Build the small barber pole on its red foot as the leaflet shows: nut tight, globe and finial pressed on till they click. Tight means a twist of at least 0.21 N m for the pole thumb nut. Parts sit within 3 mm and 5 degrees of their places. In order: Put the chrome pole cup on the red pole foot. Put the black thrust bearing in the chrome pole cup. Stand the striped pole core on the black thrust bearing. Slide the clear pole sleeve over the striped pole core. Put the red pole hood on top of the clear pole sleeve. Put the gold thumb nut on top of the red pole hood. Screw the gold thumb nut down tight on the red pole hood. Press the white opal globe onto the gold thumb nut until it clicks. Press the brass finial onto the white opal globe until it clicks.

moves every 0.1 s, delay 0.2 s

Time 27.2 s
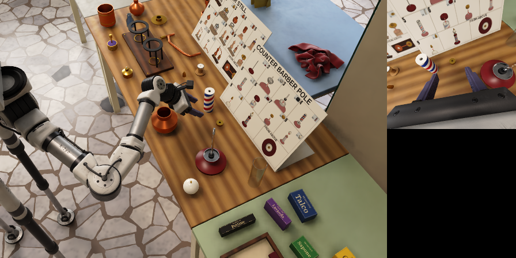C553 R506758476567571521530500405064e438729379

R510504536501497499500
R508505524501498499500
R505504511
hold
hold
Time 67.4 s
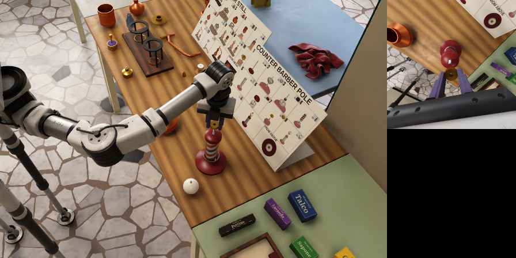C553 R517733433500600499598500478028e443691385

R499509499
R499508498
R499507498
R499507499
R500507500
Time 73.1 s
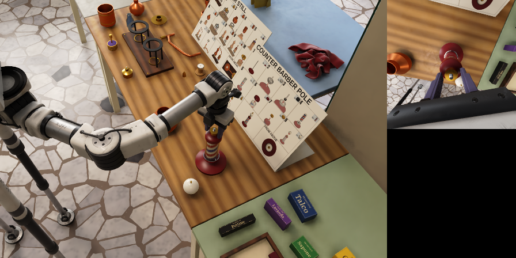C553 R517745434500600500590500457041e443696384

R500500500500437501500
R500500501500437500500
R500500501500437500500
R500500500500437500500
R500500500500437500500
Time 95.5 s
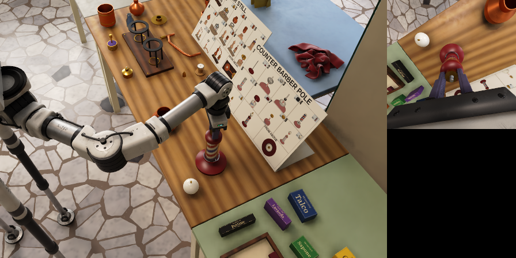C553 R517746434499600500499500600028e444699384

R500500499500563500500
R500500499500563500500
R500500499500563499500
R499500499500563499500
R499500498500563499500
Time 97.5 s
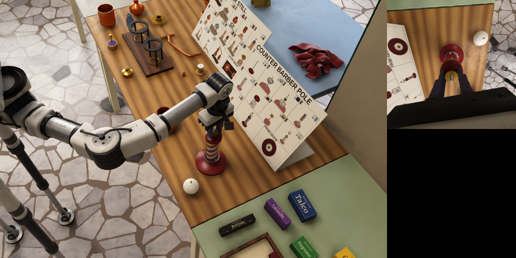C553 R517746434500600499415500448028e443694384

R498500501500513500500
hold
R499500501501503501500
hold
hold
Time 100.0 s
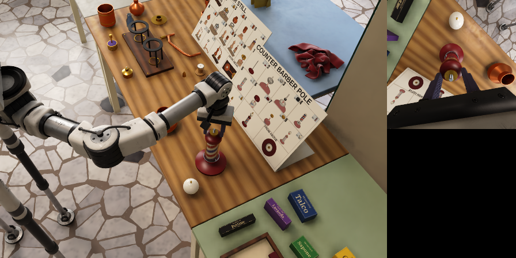C553 R517745434500600500402500520045e443692384

hold
R500493500
R500486499
R497481494
R494481487499498500500
R489485478495491501500
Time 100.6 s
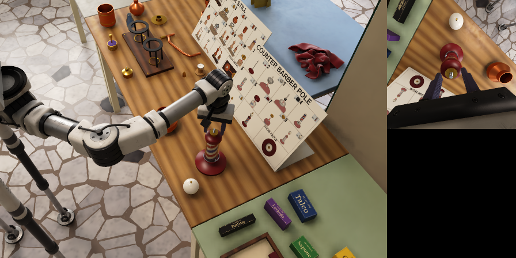C553 R517742434500600500402500520045e442691384

R485490473492483501533
R481498472489477501500
R480505474488475500500
R480510478488475499500
R481512480489475498500
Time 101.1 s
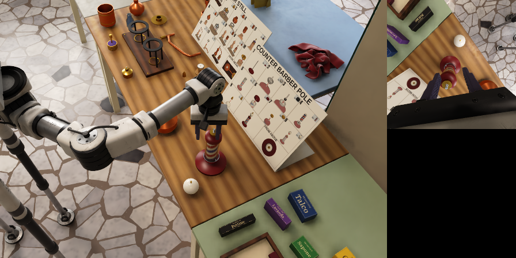C553 R509737421502599486400500490066e436685376

R482514483489475498500e483500481
R483515485489475497500
R485517488490475495500
R485517489490475494500
R486518490491475493500
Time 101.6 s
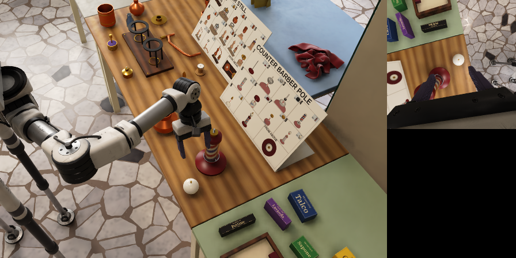C553 R501744413515595472412500452078e428684368

R487518490491476493500
R488520491492476492500
R489521492493475491500
R489523493494475491500
R490524494495475490500
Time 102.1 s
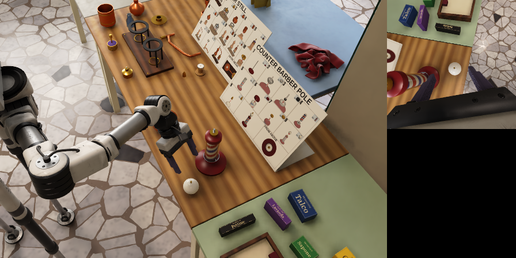C553 R494754407544585471445500417078e414685356

R492526496496477490500
R493526497498479491500
R496521498499484493500
R498516498499489495500
R499509499499494498500
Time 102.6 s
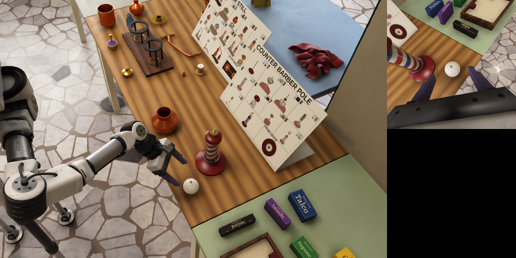C553 R490767405565575487480500402078e399693346

hold
hold
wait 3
R501500499
hold
hold
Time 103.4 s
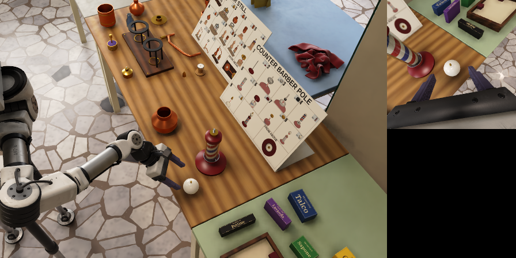C553 R490769405567573489485499401078e397695345

hold
R503506500
R508514500
R512521500501499499500
R514523499e510519503
R514523499e512515504
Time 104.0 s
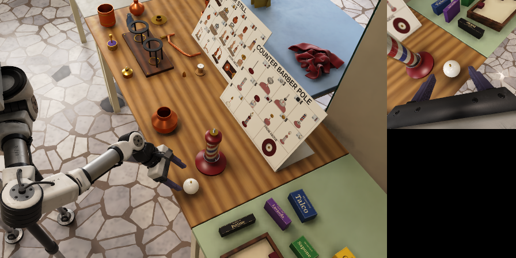C553 R492772405567573489485500401078e399699345

R513521499
R512520498
R511519499
R509515498
R506511499
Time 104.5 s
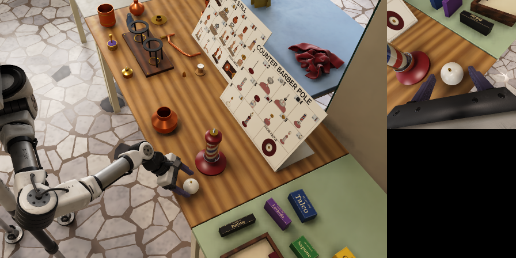C553 R499784404568573491486501401078e404707347

R504505499
hold
R500500500
hold
hold
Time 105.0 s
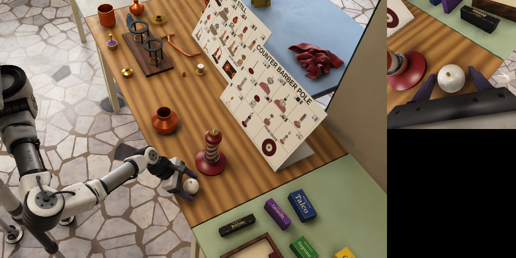C553 R502787404568573491486501401078e406710348

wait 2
R501500500499501501460
R501500500499501501460
R501500500500500500460
hold
R500500500500500500500
R500500500500500500460
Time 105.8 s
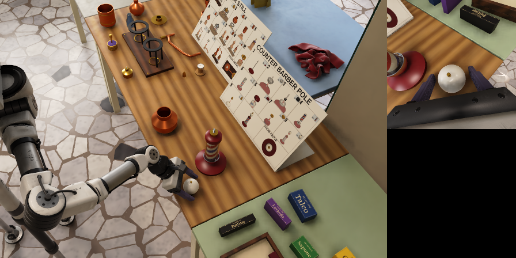C553 R502787404567573490485500401075e406710348

R500500500500500500460
R499500500500500500490
R500499500500500500490
R500493500500500500490
R499485500
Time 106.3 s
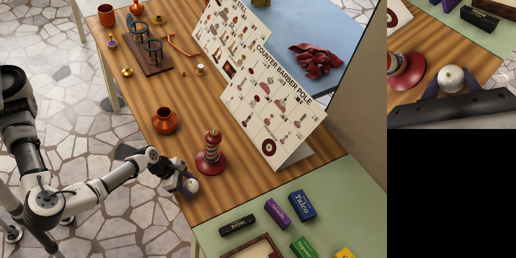C553 R502787404567573490485500401052e406710348

R497476503
R496469507e499479500
R494462515e502473502
R494456522500499500500e505468505
R494451527
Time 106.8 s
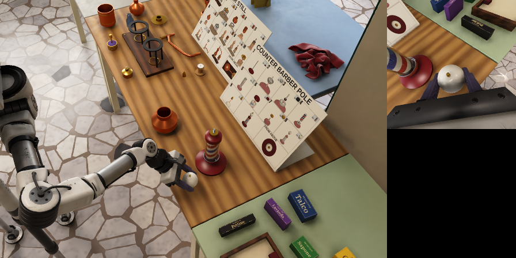C553 R500775406567573490485500401052e405701348

R494452528500499500500
R495452530500499500500
R497453531500498500500e511469513
R500453531e513469516
R504454531500499500500e515472518
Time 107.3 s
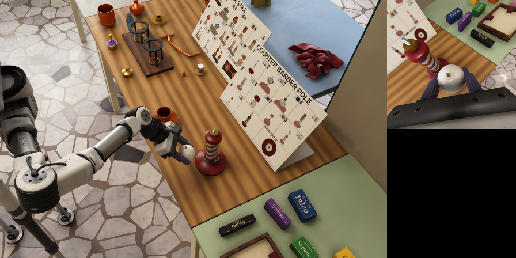C553 R497750421568573491487500401052e410685353

R509458529500499500500e517483517
R513463526e519499513
R514474518e517505510
R513484511
R508492505
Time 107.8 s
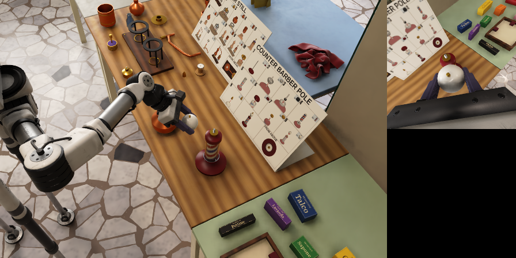C553 R501730434568573492489500401052e418679360

R503497502
hold
hold
R507500499
R515501497
R523502496
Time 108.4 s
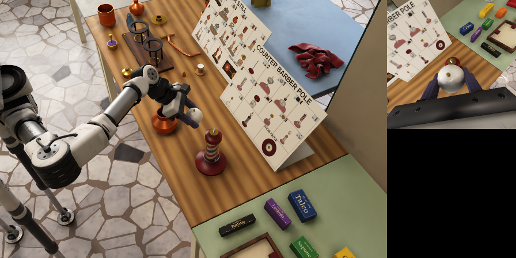C553 R503728436568573492489500401052e420679362

R528502495
R527502496
R522504497
R516506498
R512508499
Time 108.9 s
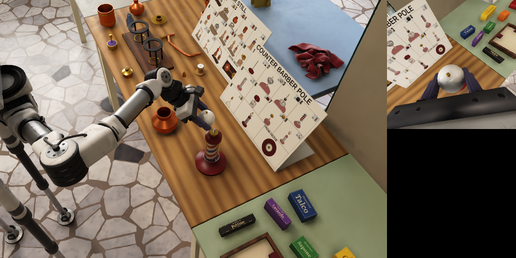C553 R515729434567573492489500401052e425681365

R508508499
R505508500
R504507500
R503507500
R501506500
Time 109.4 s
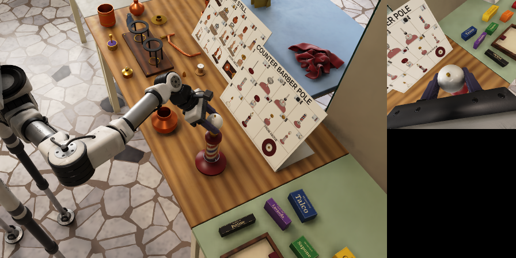C553 R520733434568573492489500401052e427684366

R500508500
hold
hold
hold
hold
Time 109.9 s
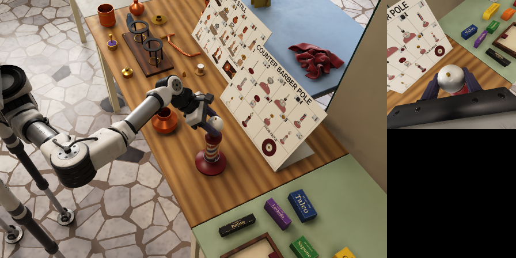C553 R521736434567573492489500401052e427685366

R501502500
R500505500
R500507500
R501507500
R501507500
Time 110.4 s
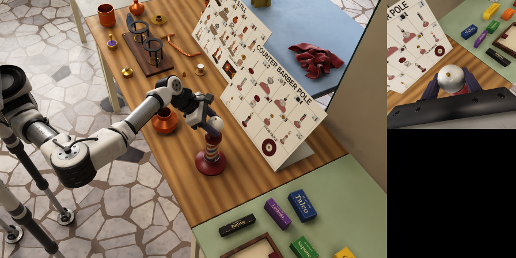C553 R521737434568573492489500401052e427686366

hold
hold
R501504500
R501501500
R501500500
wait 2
R501499500
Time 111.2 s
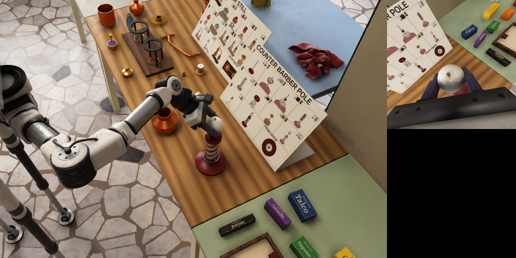C553 R521737434568573492489500401052e427686366

hold
hold
R501500500500500500517
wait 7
R491498501
R481497502
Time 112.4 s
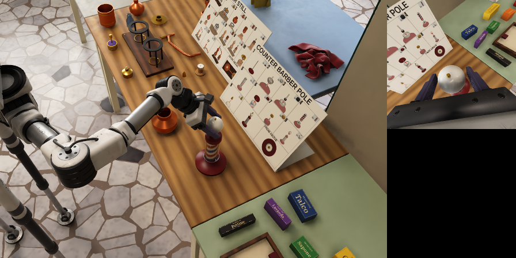C553 R521737434568573492489500401069e428686366

R473497505500499500500
R470498508
R469502518500497500500e496494499
R470506529500495500473e503496504
R473511541500493500500e513500512
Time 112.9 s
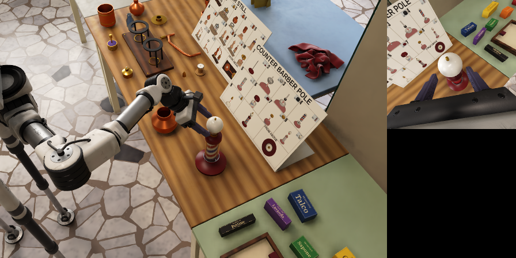C553 R510735436568573493490500401069e424684363

R478513550500491500500
R482514556500490500500
R485514558500489499500
R487514559500489499500
R489515559501489499500e528509536
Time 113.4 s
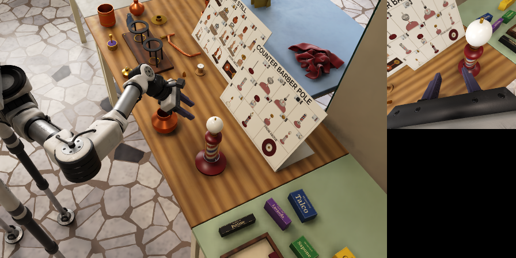C553 R498741459569572503504500400042e434686374

R490515558501488499500e525508536
R490516558500488499500
R491516558500488499500
R491518558501488499500
R492519557501488499500e517514538
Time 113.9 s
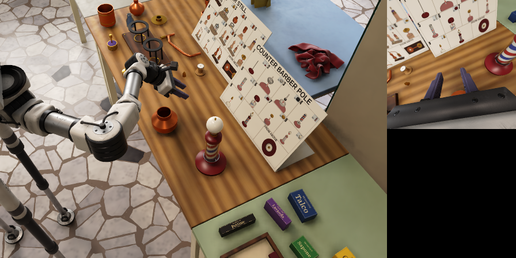C553 R492749489568571517524499403042e447691393

R492520557501488499500
R492522557500488499500
R491524556501488499500
R492526554501489499500e508519541
R493527552501490499500
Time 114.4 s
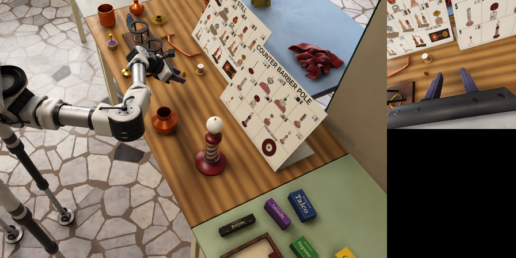C553 R488758516565570530542500409042e454698410

R495527548501491499500
R496528542501492499500
R499523531501494500500
R500517520500496500500e499510518
R502508509e499503509
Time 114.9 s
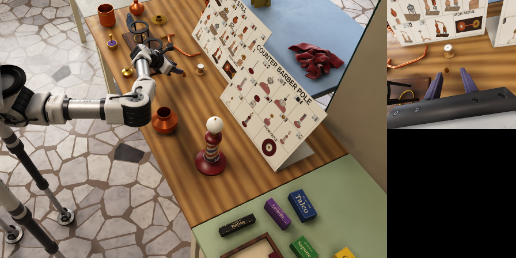C553 R484773543559569542558500418042e456711433

Re500500503
hold
R500501500
R501499501
R503506502
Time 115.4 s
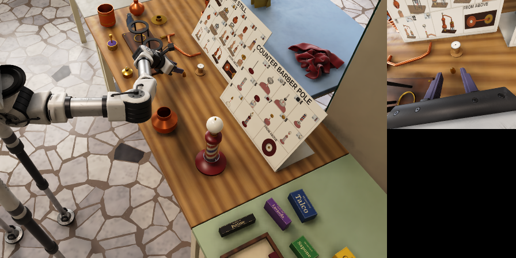C553 R484777547558569543560500420042e456711435

R507512505501500500500
R509518507
R510520508
R510519507500500499500
R509517507
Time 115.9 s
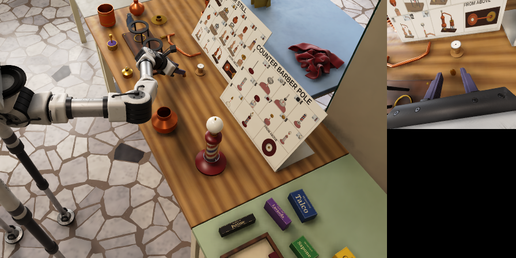C553 R487782549558568544560501420042e455716438

R507514505
R505511504
R503506502
Re500497503
hold
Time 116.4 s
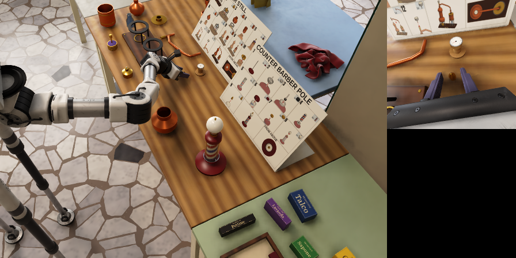C553 R491789552559568544560500420042e454720441

R500499500
hold
hold
hold
R500499501
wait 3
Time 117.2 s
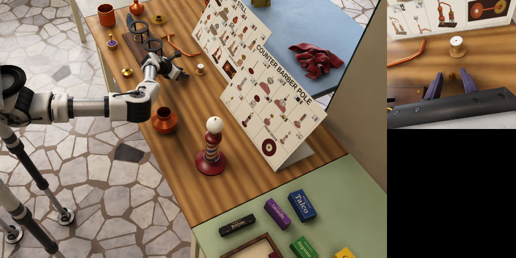C553 R491790552559568544560500420042e454719442

R501502499
R501503499500500500460
R500503499500500500460
R499501500500500500460
hold
R500500500500500501460
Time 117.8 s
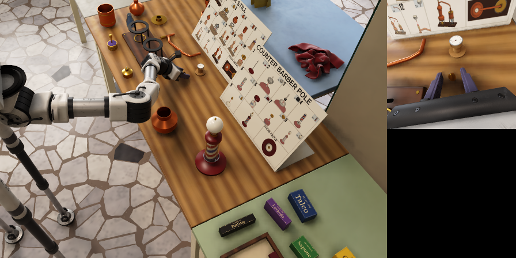C553 R491790552559568544559500420040e454720441

hold
hold
hold
R500499500
R500493499
R499485498
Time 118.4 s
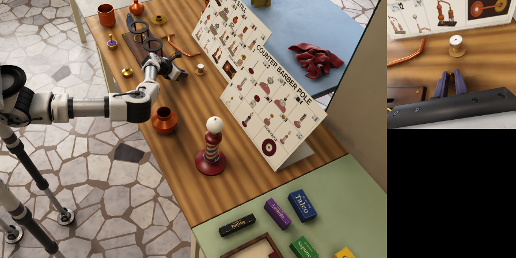C553 R491790552558568544559501420016e454720441

R498479491500501500500
R497475483499502500500
R499470471499503500500
R502465462500504500500e503474466
R505464455500505500500
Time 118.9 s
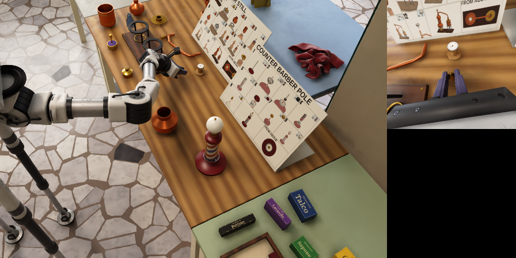C553 R491779545560568542558500418016e456713434

R508464452500506500500
R510464451500507500500
R511466451500507500500e492473457
R512466450499507500500
R512467450499507500500
